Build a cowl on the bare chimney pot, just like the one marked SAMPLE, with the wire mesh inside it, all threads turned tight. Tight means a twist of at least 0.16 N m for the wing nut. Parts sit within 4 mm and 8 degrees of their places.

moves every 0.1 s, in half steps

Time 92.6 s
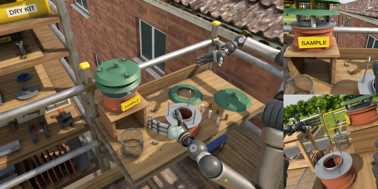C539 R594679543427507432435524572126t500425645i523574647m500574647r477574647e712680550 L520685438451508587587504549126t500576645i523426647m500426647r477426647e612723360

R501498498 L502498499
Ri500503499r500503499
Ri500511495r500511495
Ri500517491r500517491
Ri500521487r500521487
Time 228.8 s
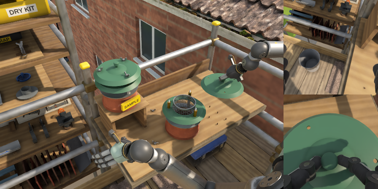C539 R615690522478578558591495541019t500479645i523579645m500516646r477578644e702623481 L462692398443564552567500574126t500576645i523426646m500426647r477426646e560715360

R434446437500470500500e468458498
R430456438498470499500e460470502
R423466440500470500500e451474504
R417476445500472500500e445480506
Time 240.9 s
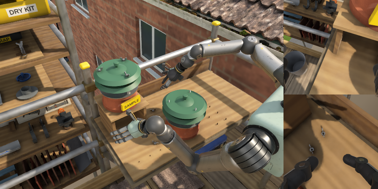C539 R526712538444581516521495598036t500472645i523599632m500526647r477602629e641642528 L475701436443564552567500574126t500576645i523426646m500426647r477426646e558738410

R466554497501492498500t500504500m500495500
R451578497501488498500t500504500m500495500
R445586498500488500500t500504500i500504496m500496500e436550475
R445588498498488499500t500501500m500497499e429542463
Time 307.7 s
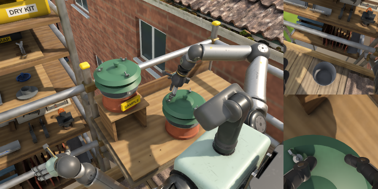C539 R536697500472594516514487598041t500470645i523602629m500529647r477599632e629628479 L400701391444564552568500574126t500576645i523426646m500426647r477426646e483738364

R523498459502498494500
R502498453502500494500
R481498456500498494500
R463498469500498492500
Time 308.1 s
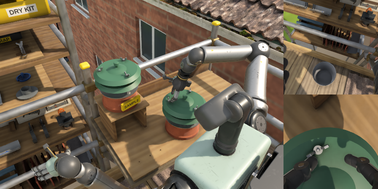C539 R537697492475595517512486598040t500470645i523602629m500529647r477599632e628626479 L400701391443564552568500574126t500576645i523426646m500426647r477426646e483738364

R454498488e436464498
R454498509502498494500t500499500e440472499
R468498527502498494500e450484501
R487498540502500494500t500499500
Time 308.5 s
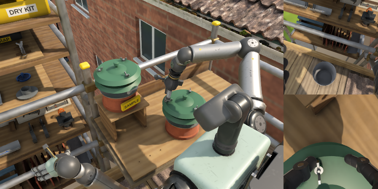C539 R527697495480597517510485598042t500469645i523602629m500529647r477599632e616620479 L399702391444564552568500574126t500576645i523426646m500426647r477426646e483738364

R507498543501500496500
R526498534501500496500
R541498517502498494500
R545498495502498494500
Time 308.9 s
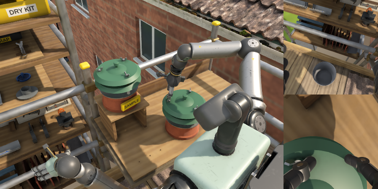C539 R533697501484597517509484598042t500469645i523602629m500529647r477599632e617621479 L400701391444564552568500574126t500576645i523426646m500426647r477426646e483738364

R540500475502498494500t500501501
R523498461502500494500e504488493
R504498453500500492500e483470485
R481498456500498492500e461462483
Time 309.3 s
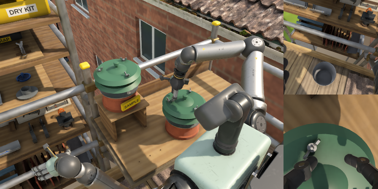C539 R537697493489598518508483598040t500470645i523602629m500529647r477599632e619619477 L400701391443564552568500574126t500576645i523426646m500426647r477426646e483738364

R463498467500498494500t500499500e445468488
R454498488502498494500
R456500509502498494500
R468500529500500494500
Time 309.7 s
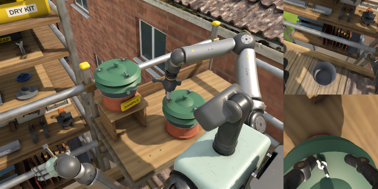C539 R528697492493598518506482598042t500469645i523602629m500529647r477599632e607613475 L400702391444564552568500574126t500576645i523426646m500426647r477426646e483738364

R485498542501500496500
R507498543501498496500
R528498534502498494500
R543498518502500494500t500501499
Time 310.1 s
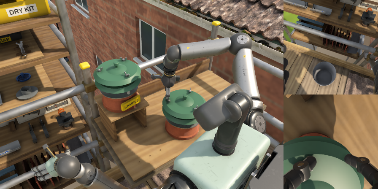C539 R530697500497598518504482598042t500469645i523602629m500529647r477599632e604613475 L400702391444564552568500574126t500576645i523426646m500426647r477426646e483738364

R546498498502500494500
R539498477502498494500
R525498461
R502498455501500498500e492488492
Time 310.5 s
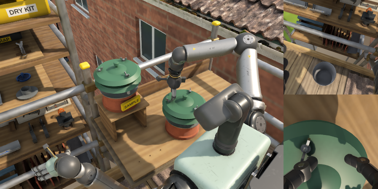C539 R537697495500598519503481598040t500471644i523602629m500529647r477599632e609613475 L400701391444564552568500574126t500576645i523426646m500426647r477426646e483738364

R480500459e472482488
R466500472t500498501e458478485
R467496485e459478483
R484488492t500498501e479482486
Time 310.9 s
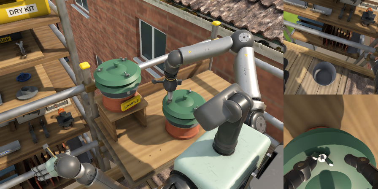C539 R531697491501598519503481598041t500470645i523602629m500529647r477599632e603609472 L400702391444564552568500574126t500576645i523426646m500426647r477426646e483738364

R500482492m500498500
R505482495t500501500m500494500
R505486497m500491500
R501490496m500489500
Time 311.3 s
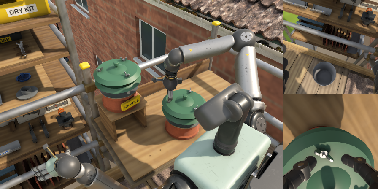C539 R531694490500598519503481598035t500469645i523602629m500522647r477599632e604607470 L400701391444564552568500574126t500576645i523426646m500426647r477426646e483738364

R502492494t500506499m500494499
R502498492t500501500m500499500
R503502490t500504500m500498500
R500504492t500506500m500496500
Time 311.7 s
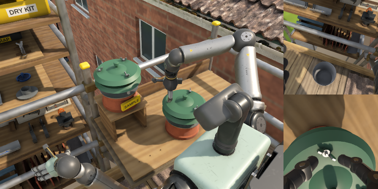C539 R531694489500598519503481598029t500472645i523602629m500519646r477599632e604607470 L400702391444564552568500574126t500576645i523426646m500426647r477426646e483738364

R500502494t500509500m500496500
Rt500511500
Rt500511496i500499501m500483493r500502498
Rt500501500m500500501r500503498
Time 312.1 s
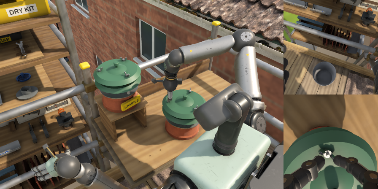C539 R531694488500598519503481598006t500483644i523602630m500508644r477599633e604607470 L400701391444564552568500574126t500576645i523426646m500426647r477426646e483738364

Rt500501500i500500499m500503501r500504497
R502500499t500504499i500499500m500497499r500503497
Rt500501501i500502498m500503501r500502498
R502502499500488500500m500503501r500502498
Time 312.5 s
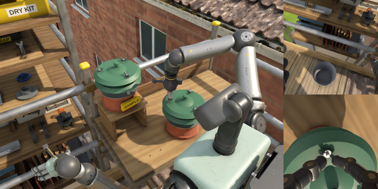C539 R531694488500598519503481598006t500485644i523599633m500509645r477600631e604607470 L400701391444564552568500574126t500576645i523426646m500426647r477426646e483738364

R502506499500472500500t500499501i500504496
R502512499500474500500i500504496
R502520499500486500500
R502518499
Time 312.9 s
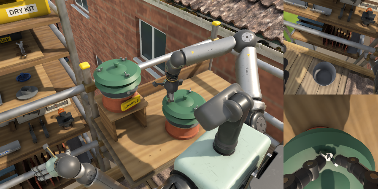C539 R531697488498598519488481597012t500484645i523600632m500514646r477601631e605608471 L400701391444564552568500574126t500576645i523426646m500426647r477426646e483738364

R501508498
hold
hold
R501498498502516501500
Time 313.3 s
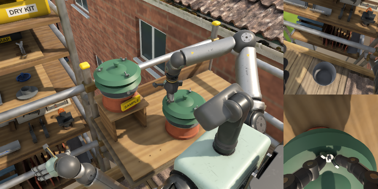C539 R531698488498598519489481598012t500484645i523600632m500514646r477601631e605609472 L400701391444564552568500574126t500576645i523426646m500426647r477426646e483738364

R501498498500532500500
R501498498500538500500
R500498500500538500500
R499500498500538500500t500501500
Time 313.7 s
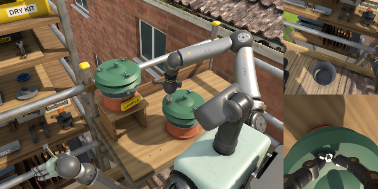C539 R532698488503598519516481597014t500483645i523600632m500514647r477601631e602609472 L400701391444564552568500574126t500576645i523426646m500426647r477426646e483738364

R499500498500538500500
R500498500500538500500e476496496
R500500500500540500500
R500500500500540500500t500502500e475496493
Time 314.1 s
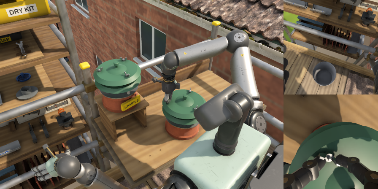C539 R532698488508598517543481588014t500483645i523600632m500515647r477601631e598608472 L400701391444564552568500574126t500576645i523426646m500426647r477426646e483738364

R500500500500540500500e475488485
R500498500501538498500m500499500
R500498500500538500500
R499500502500540500500
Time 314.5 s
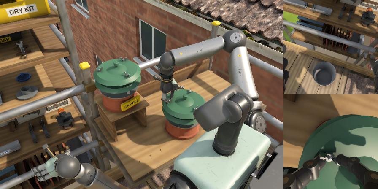C539 R531698488513598514566481573014t500484645i523600631m500516647r477601631e594607470 L399702391444564552568500574126t500576645i523426646m500426647r477426646e483738364

R499500502500540500500e480502499
R500500500502540501500m500498499e478490488
R501500502502540501500t500502499
R501500502500540500500m500497499e483498495
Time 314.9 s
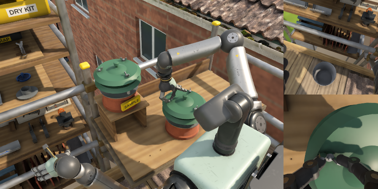C539 R531698488516598510584481550014t500483645i523600631m500516647r477601631e591606469 L399701391444564552568500574126t500576645i523426646m500426647r477426646e483738364

R501500502500538500500
R501500502500528500500m500496499
R501500502500518500500
R501500502500516500500
